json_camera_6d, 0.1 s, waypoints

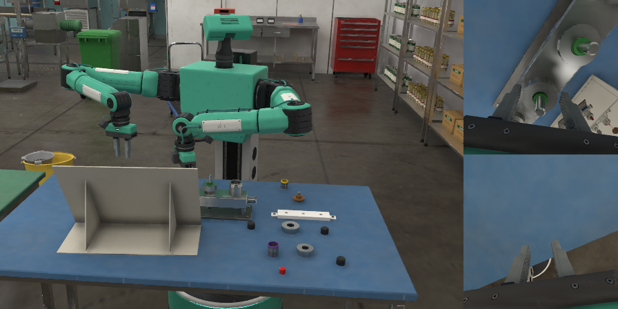R -421 -2 1909, -1 94 34, -93 -13 33, 33. L -161 96 1714, -2 94 34, 34 33 -88, 59. Base. Camera 1634, 2 -94 -34
{"right": {"position": [-0.421, -0.002, 1.909], "rotation": [-0.355, 0.314, -0.881, -0.935, -0.131, 0.331], "gripper": 0.033}, "left": {"position": [-0.161, 0.096, 1.714], "rotation": [0.939, -0.104, 0.328, 0.344, 0.326, -0.880], "gripper": 0.059}, "base": [0.000, 0.000, 0.000]}

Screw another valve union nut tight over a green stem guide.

{"right": {"position": [-0.420, -0.002, 1.909], "rotation": [-0.356, 0.317, -0.879, -0.934, -0.139, 0.328], "gripper": 0.033}, "left": {"position": [-0.161, 0.096, 1.714], "rotation": [0.667, -0.242, 0.705, 0.745, 0.237, -0.623], "gripper": 0.059}, "base": [0.001, 0.000, 0.000]}
